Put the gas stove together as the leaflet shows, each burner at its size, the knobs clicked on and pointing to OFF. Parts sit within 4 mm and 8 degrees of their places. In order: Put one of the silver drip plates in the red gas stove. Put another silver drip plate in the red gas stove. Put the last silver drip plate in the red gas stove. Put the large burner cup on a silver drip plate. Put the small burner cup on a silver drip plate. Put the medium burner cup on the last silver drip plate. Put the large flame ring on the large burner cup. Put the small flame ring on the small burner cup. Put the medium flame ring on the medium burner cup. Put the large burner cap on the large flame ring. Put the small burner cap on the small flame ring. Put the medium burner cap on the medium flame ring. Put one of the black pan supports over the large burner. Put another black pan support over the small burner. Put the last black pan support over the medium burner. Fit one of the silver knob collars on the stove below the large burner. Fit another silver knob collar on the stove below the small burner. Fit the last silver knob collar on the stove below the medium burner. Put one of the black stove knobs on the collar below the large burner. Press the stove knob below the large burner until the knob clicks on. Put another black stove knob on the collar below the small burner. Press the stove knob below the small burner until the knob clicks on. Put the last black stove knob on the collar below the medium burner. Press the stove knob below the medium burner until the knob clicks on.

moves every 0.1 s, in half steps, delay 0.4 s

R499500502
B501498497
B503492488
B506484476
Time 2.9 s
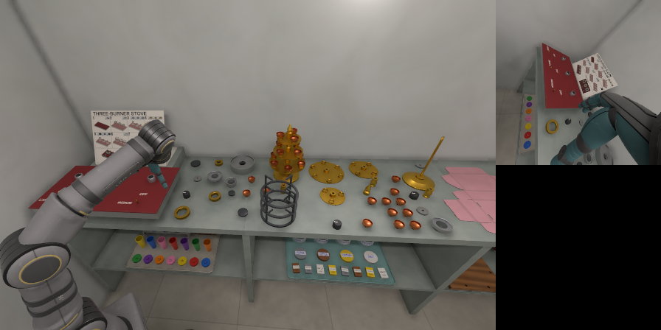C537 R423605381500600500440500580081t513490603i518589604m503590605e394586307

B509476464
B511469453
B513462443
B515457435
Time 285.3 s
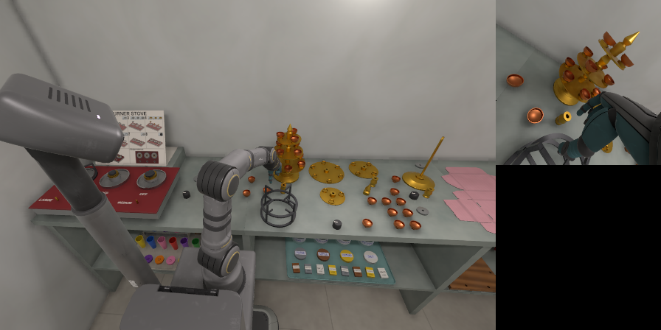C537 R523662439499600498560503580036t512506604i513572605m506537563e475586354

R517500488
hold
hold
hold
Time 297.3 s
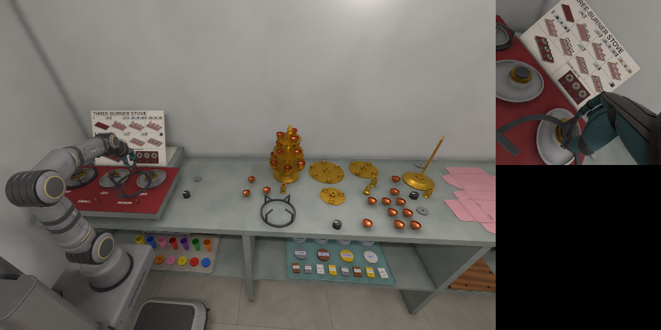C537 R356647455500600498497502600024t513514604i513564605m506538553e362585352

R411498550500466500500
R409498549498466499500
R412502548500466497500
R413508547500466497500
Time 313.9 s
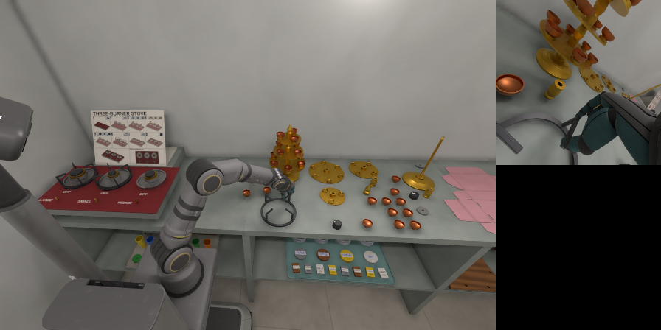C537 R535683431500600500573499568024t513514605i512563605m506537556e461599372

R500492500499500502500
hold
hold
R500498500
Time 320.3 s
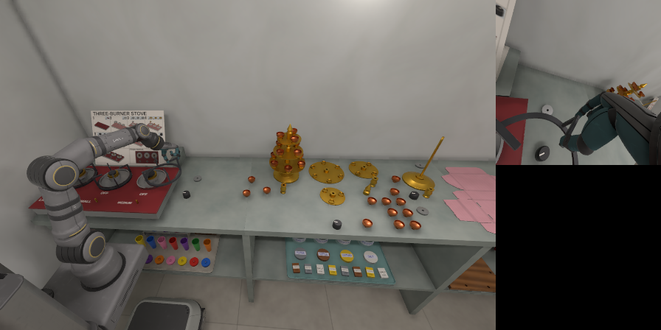C537 R399646463496600501578503563024t515514604i513563605m506538553e359587370

R447540530502506504500
R463544522
R480540513
R491530505t502539484
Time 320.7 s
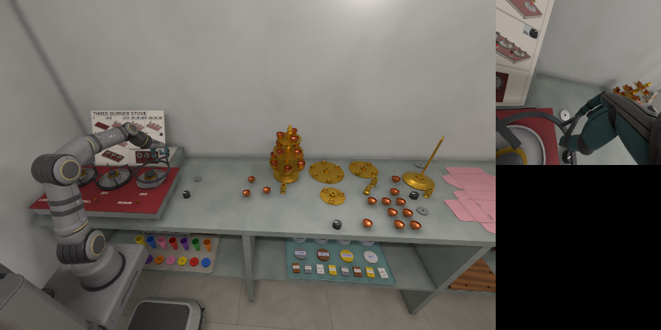C537 R385650471495600503581503558024t515514604i513563605m506538553e357589375

R499518502
R500510500
hold
hold
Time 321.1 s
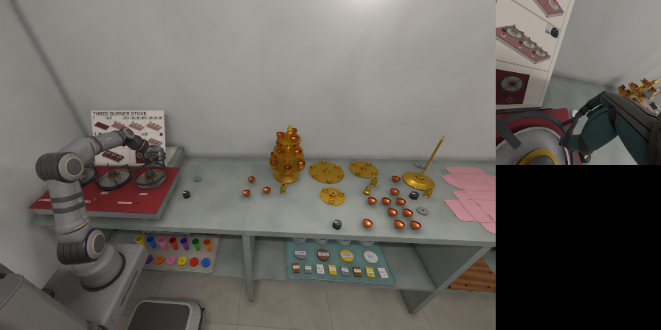C537 R378658475494600503582503556024t515514604i513563605m506538553e355591380

hold
hold
hold
hold
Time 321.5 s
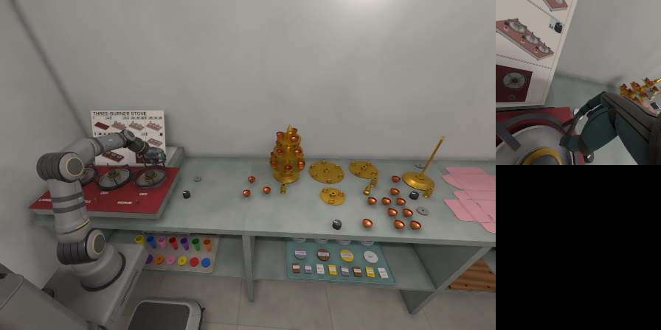C537 R378660475494600503582503557024t515514604i513563605m506538553e354591381

R502496497
Rt501539484
hold
R502498501
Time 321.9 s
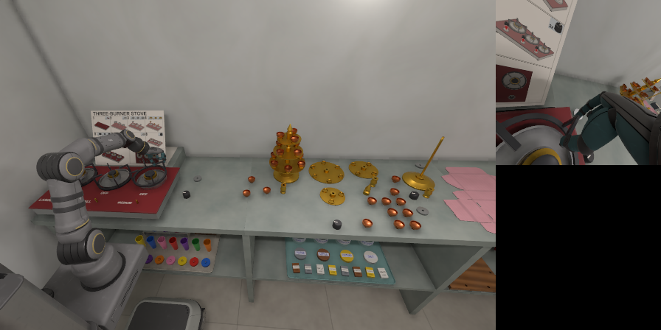C537 R378660475494600503582503557024t515514604i513563605m506538553e354591381

hold
hold
R501500498498496499500
R503500500494490498500
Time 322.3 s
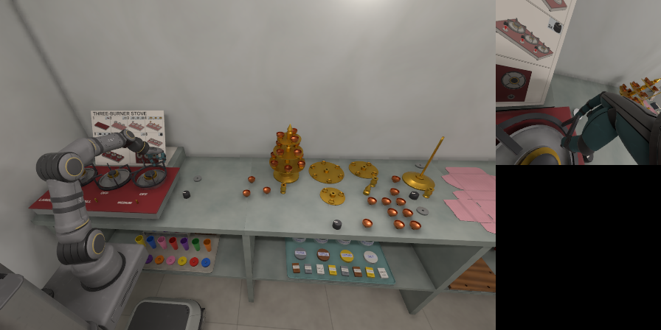C537 R378660475494600504582503557024t512514604i513564605m506538553e355591380

R503500500492486497500t507539485
R502500501492484497500
R503500500495486496500
hold
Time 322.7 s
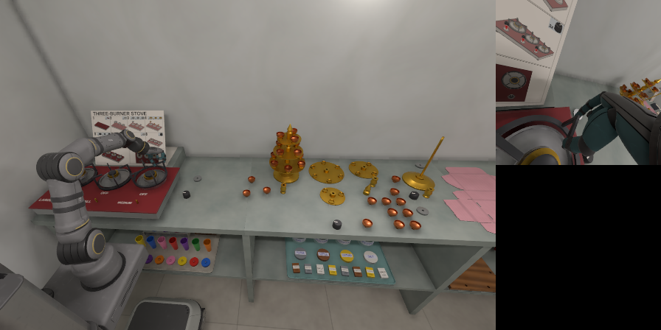C537 R378660475494600503582503558024t510514604i513564605m506538553e355591381

hold
R500498500
R500498500499500502500
hold
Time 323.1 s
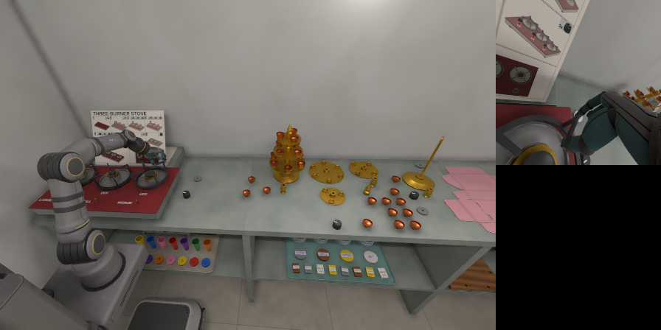C537 R379660475497600499576503565024t513514604i513563605m506538553e355591381

hold
R502500501
R499502502495502496500
R499504502492506494500
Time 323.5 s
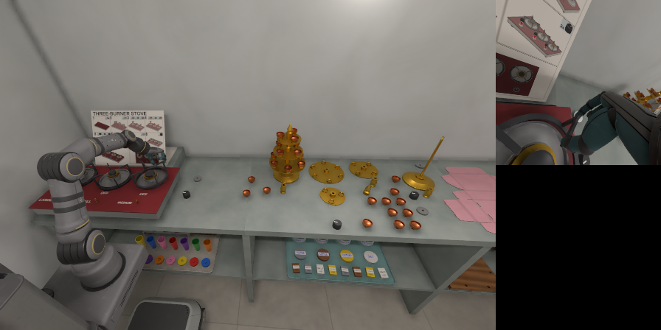C537 R379660475497600499576503565024t513514604i513563605m506538553e355591381

R497508500491506495500
R500512500
R503512500497500500500
R503512500
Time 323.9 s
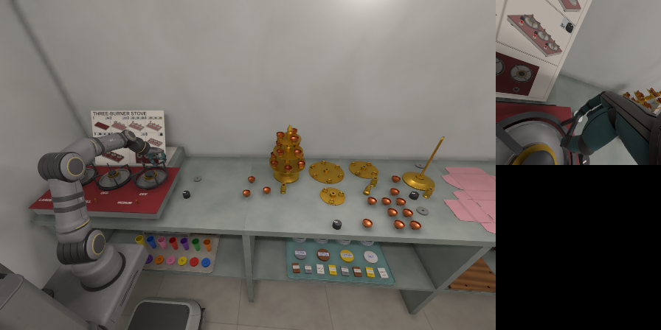C537 R379661475498600497576503565024t513514604i513563605m506538553e355592381

R501512498
R500510500
R500508500
R502506501
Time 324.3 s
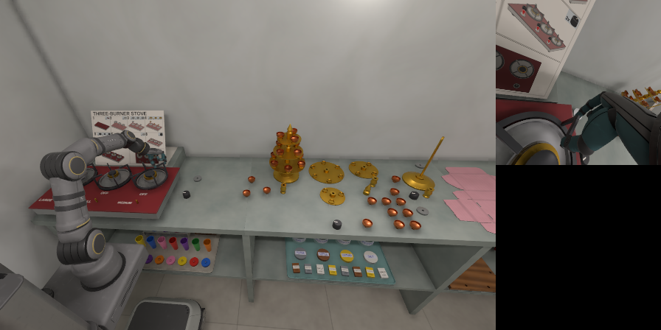C537 R379663475500600494578504563024t513514604i513563605m506538553e354593383

hold
hold
R501500498
hold
